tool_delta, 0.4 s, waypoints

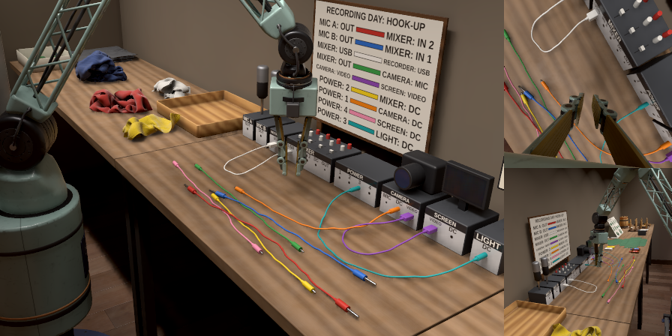R 115 591 1382, 2 99 10, 100 -1 -9, 23. Base. Camera 686, 0 40 92, 100 -1 0

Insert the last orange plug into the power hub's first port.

R507409504507501444500 B500500500
